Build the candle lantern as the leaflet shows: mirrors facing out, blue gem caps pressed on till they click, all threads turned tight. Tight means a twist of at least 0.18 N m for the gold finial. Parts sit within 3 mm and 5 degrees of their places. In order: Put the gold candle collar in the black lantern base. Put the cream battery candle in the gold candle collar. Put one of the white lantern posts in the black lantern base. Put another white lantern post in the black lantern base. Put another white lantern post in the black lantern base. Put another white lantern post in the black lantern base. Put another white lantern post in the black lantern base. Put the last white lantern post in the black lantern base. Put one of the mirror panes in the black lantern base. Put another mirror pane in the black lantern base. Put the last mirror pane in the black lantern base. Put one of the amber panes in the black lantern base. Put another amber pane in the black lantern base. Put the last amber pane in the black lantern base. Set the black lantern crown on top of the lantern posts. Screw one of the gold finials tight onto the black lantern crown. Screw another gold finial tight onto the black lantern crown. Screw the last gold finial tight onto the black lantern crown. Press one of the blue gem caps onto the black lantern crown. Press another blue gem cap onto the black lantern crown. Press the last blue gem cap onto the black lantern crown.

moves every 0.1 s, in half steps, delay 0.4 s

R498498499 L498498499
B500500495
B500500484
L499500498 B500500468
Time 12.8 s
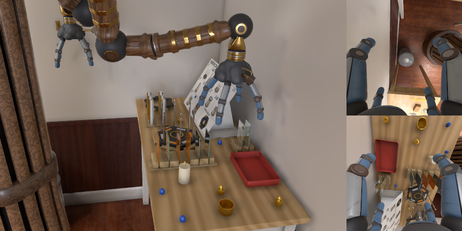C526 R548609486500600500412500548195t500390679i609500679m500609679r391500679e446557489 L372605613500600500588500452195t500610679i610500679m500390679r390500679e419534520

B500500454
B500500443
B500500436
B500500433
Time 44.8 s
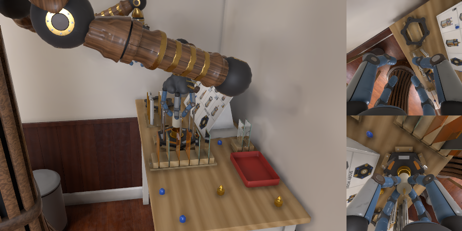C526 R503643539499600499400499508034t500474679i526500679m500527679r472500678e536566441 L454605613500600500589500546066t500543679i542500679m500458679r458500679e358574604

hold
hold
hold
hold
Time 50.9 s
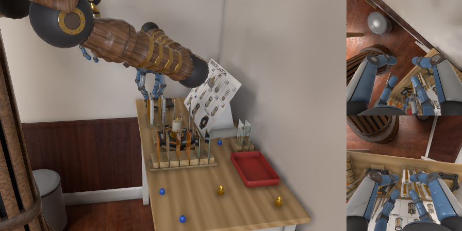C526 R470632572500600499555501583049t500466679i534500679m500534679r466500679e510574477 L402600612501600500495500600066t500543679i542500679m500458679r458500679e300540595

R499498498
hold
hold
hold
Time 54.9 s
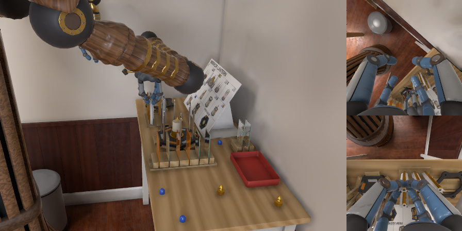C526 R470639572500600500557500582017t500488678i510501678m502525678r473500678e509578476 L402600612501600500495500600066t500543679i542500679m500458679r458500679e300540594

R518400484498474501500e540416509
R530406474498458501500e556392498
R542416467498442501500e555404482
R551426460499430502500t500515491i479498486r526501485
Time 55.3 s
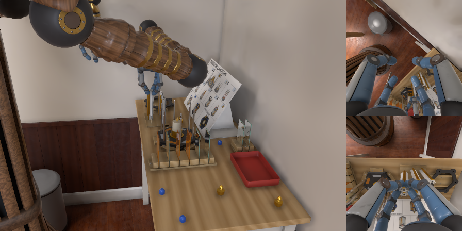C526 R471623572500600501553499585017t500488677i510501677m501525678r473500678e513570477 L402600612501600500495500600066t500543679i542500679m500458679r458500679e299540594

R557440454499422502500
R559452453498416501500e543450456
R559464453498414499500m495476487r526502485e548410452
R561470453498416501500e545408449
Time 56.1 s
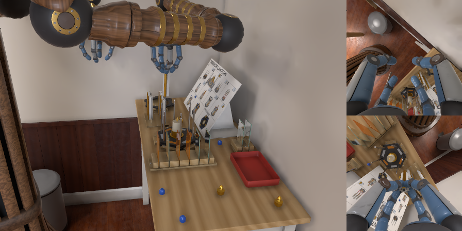C526 R492596555500600500451500587017t500488678i510501677m501525678r473500678e536535461 L402600612501600500495500600066t500543679i542500679m500458679r458500679e299540594

R557482454500418500500t499515491i480498487m494476486e521486450
R555488454498420501500e517490453
R556496456500422500500e514496456
R554504457500424500500e514500454
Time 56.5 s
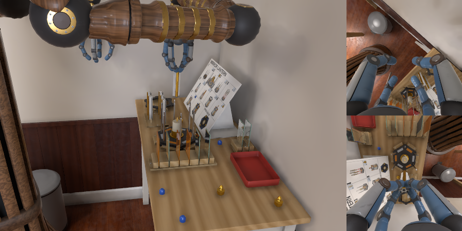C526 R505591545500600500408500540017t500488678i510501677m501525678r473500678e542531448 L402600612501600500495500600066t500543679i542500679m500458679r458500679e299540594

R545522462499436498500
R533536471499452498500t499515491r527503484
R518532484500472500500
R506518492 L499498498
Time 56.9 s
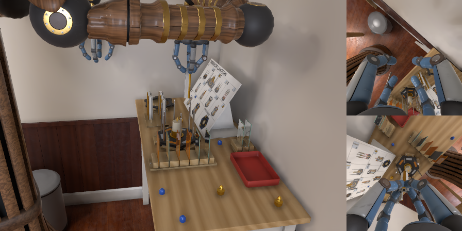C526 R518591536500600500402500480017t500488678i510501677m501525678r473500678e546530436 L402600612501600500495500600066t500543679i542500679m500458679r458500679e299540594

R499506496t499514492i482497489m494477487r525503486
R499500496499500498500t499510494i489497493m494483491r520504489
Rt499510494
Rt499510494r522504488
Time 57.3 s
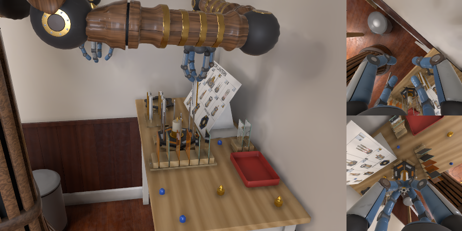C526 R523597532500600500409500458017t500488678i510501678m501525678r473500678e547534431 L402600612501600500495500600066t500543679i542500679m500458679r458500679e299540594

Rt499510494m493482491
hold
hold
R499500496502504501500
R496502495504506501500
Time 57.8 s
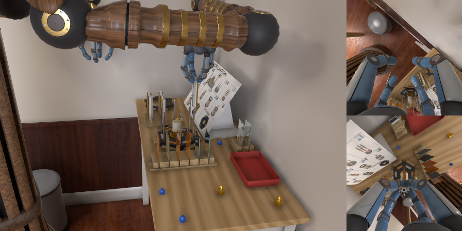C526 R523597532501600499410500457018t500488678i511500678m501526678r473500678e546534431 L402600612501600500495500600066t500543679i542500679m500458679r458500679e299540594

R498508494504506501500
R499512496
R499514498t499510494i489497494m493482490
R499514498
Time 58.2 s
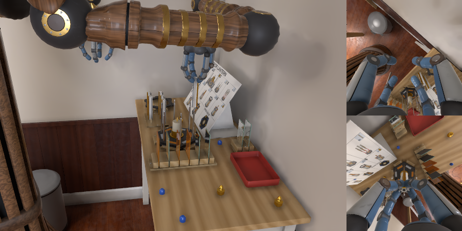C526 R523598532500600500409500459018t500488678i511500678m501526678r473500678e547534430 L402600612501600500495500600066t500543679i542500679m500458679r458500679e299540594

R499508496
hold
Rt499510494i489498494r523504487
hold
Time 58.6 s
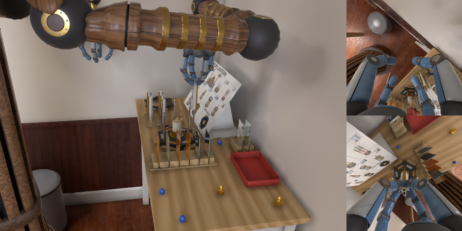C526 R522601532500600502408501461018t500488678i511500678m500526678r473500678e547537429 L402600612501600500495500600066t500543679i542500679m500458679r458500679e299540594

R501500498
R499516498
R499536496e497516503
R499558496e495526504
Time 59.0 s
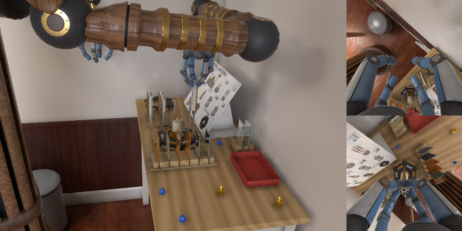C526 R522601532500600502408501461018t500488678i511500678m501526678r473500678e547537429 L402600612501600500495500600066t500543679i542500679m500458679r458500679e299540594

R499576498t499511494i488498493m493480489r524505486e493540504
R501582498t499510494e492544502
R499580496t499512493i485498491m493478487r526505484
R499576496t499514492i483498490m493475486r528504483
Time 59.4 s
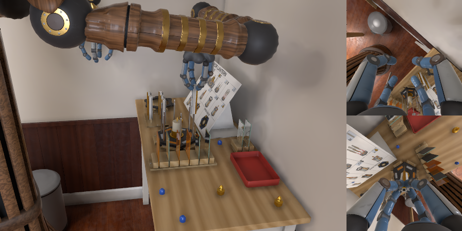C526 R522609532500600501408500461018t500488678i511500678m501526678r473500678e546540429 L402600612501600500495500600066t500543679i542500679m500458679r458500679e299540594

R499570496t499515491i482498489m493474485
R499552496t499515491r527505484
R499532496t499514491m492475485
R499518496t499513492i484498491m492476487r526505485
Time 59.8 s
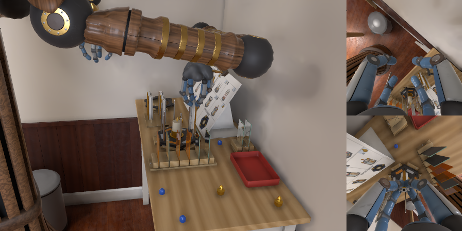C526 R522628532500600501408500461018t500488678i511500678m501525678r474500678e544550429 L402600612501600500495500600066t500543679i542500679m500458679r458500679e299540594

R499510498t499509495i491497495m492482491r520505489
R499504498t499509495
Rt499510495i489497494m492480489r522505488
R499502496t499512493i486498492m492477487r527505484
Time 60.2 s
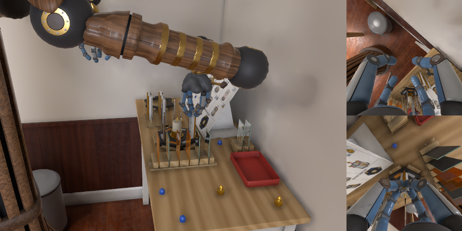C526 R522637532500600502408500461018t500488678i511500678m501525678r473500678e543555429 L402600612501600500495500600066t500543679i542500679m500458679r458500679e299540594

Rt499514492i484498490m493475485r530505482
Rt499515491i483498489m493474484r529505482
Rt499514491r528505483
Rt499512493i486498492m494478488r524504487
R499500498t500505497i494499497m497491496r511502495
R499498498t500499500i501500500m500501500r500500501
Rt500499500i501500500r499500500
Rt500498500i502500500m500502500r499500500
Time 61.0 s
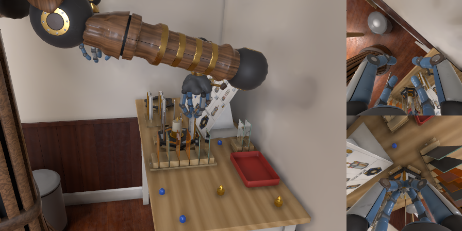C526 R522637532500600502408501461021t500487678i512500678m501527678r472500679e543556429 L402600612501600500495500600066t500543679i542500679m500458679r458500679e299540594

Rt500498500i502500500m499502500r498500499
Rt500495500i505500500m499504500r496500500
Rt500485500i516500500m499511500r489501500
Rt500483500i519500500m500513500r487501500
R499480496m500509501r491500501e504484505
R498456499500498500500t500494501i509500501m500503501r497500501
R490428507500496500500t500498501m500499501r502500501
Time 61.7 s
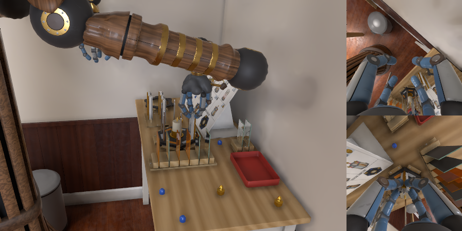C526 R522637532500600502408501461032t500480678i518500678m500531678r467500679e543556429 L402600612501600500495500600066t500543679i542500679m500458679r458500679e299540594

R476412518500494500500m500496500r504500499
R456430536498488501500m500496500r505500499
R437464554498482501500m500495500r505500500e483476578
R423492571500478500500r504500500e472488596
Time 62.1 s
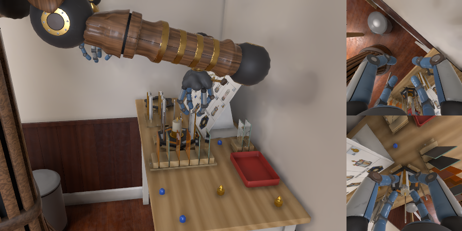C526 R521628533500600502408501460053t500467679i533500679m500540679r459500679e544551430 L402600612501600500495500600066t500543679i542500679m500458679r458500679e299540594

R413508580500476500500e462500603
R410512583500474500500e452506606
R410512583500474500500e445504604
R409512581500474500500e440506599
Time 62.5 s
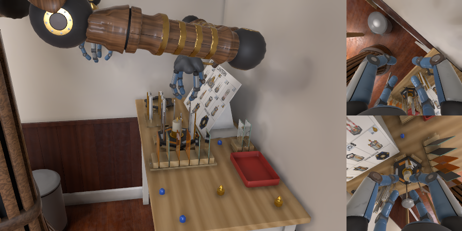C526 R509619545500600501414501449048t500467679i533500679m500535679r465500679e541545445 L402600612501600500495500600066t500543679i542500679m500458679r458500679e299540594

R409512581502474499500e433504599
R409512581502474499500e428500594
R413514578502474499500e424500587
R431526562502480501500
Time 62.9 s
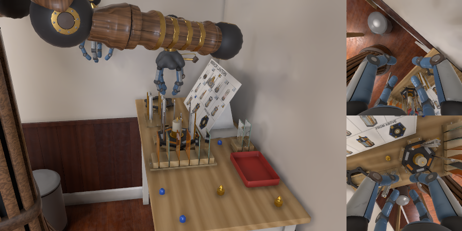C526 R489622564500600499426499432048t500467679i533500679m500534679r466500679e529546468 L402600612500600500495500600066t500543679i542500679m500458679r458500679e299540594

R454542541502488501500
R478560519504494499500
R497568503504498499500
R503552497
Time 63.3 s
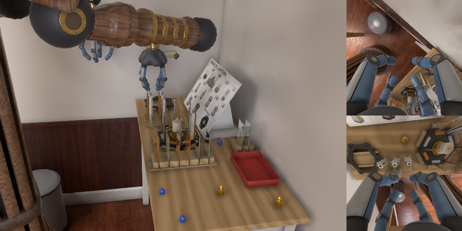C526 R470626582499600499440498420048t500467679i533500679m500534679r466500679e513546487 L402600612501600500495500600066t500543679i542500679m500458679r458500679e300540595

R503524497
R499508496
hold
hold
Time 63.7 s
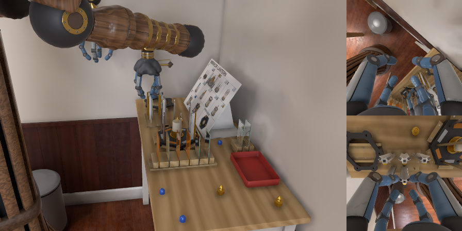C526 R467639585499600499443499418048t500467679i533500679m500534679r466500679e508553490 L402600612500600500495500600066t500543679i542500679m500458679r458500679e300540595

hold
hold
hold
Rt500505500i496500500m500495500r504500500
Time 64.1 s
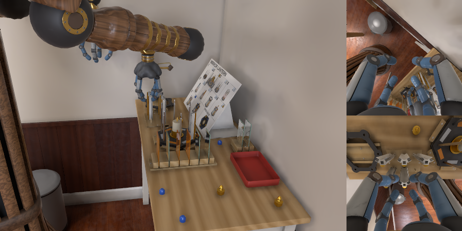C526 R467640585499600500443500418048t500467679i533500679m500534679r466500679e508554489 L402600612501600500495500600066t500543679i542500679m500458679r458500679e300540594

Ri495500500r505500500
R501496498t500506500i495500500m500494500r505500500
Rt500506500i495500500m500494500r505500500
Rt500506500i494500500m500494500r505500500
Rt500506500i494500500m500494500r505500500
Rt500500499i500499500m500494500r505500500
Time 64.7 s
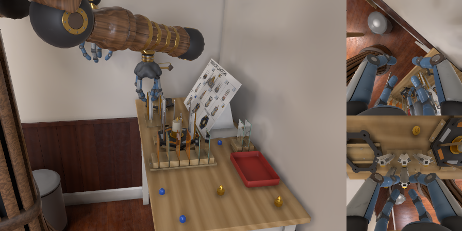C526 R467640585499600500443500418038t500471679i530500679m500529679r470500679e508554489 L402600612501600500495500600066t500543679i542500679m500458679r458500679e300540594

Ri500499499m500494500r505500500
Rm500494500r505500500
Rm500494500r506500500
R499498496m500493499r506500500
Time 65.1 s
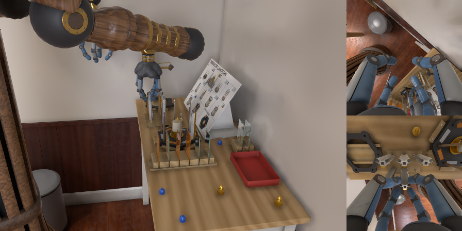C526 R468640585500600500442500418027t500476680i527501680m500523679r475500679e508554489 L402600612501600500495500600066t500543679i542500679m500458679r458500679e300540595

Rm500493499r506500499
Rm500496499r506500499
Rm500499499r506500500
Rr505500500
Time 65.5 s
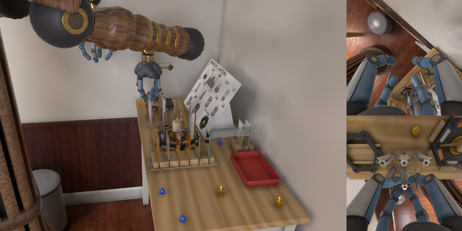C526 R468640585499600500443500418023t500474679i528500679m500516680r481500679e508554489 L402600612501600500495500600066t500543679i542500679m500458679r458500679e300540594

Rt500506497i491500496m500490495r507500496
Rt500513494i481500491m500479489r516500489
Rt500515492i477500488m499476486r519500486
R499490498t500513493i481500490m499480488r516501489e496490507
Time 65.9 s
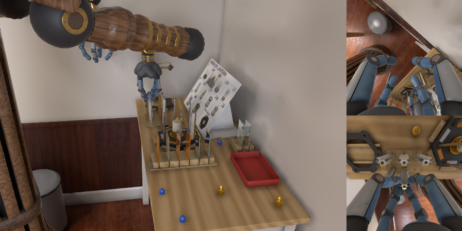C526 R468640585499600500443500418022t500473679i528500679m500515680r486500680e508554489 L402600612501600500495500600066t500543679i542500679m500458679r458500679e300540594

R499470496t500513493i481499490r516502489e500482506
R501442496t500514493i481498490m500480488r517502489e506472505
R501416496i480498490m500480487e508460506
R503398495500504500500t500516492i478497488m500477485r520503487e510448505
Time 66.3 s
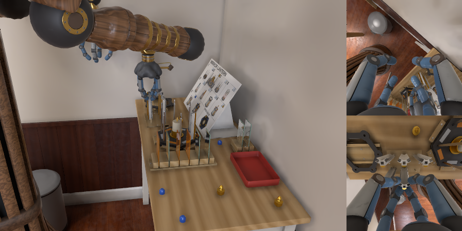C526 R468640585499600500442500418018t500475678i526501678m500512679r487499678e509553489 L402600612501600500495500600066t500543679i542500679m500458679r458500679e300540594

R507390494500510500500t500517491i475497486m500475483r522503485
R514394490498520501500t500518491m500474483r523503485
R525410480498536501500
R538432474498554501500t500518490m500475483e523472481
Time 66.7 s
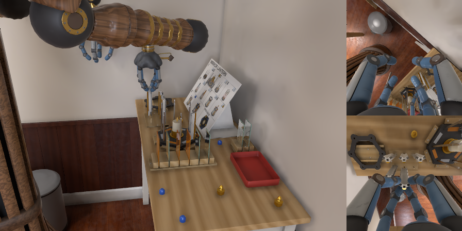C526 R468623585500600501441500419018t500475678i526501678m500512679r487499678e512544489 L402600612501600500495500600066t500543679i542500679m500458679r458500679e300540594

R550460466498574501500e529480472
R559478460498586501500e533494465
R564484456498590501500e534506461
R565484458500594500500i475496486r522504485e534504459
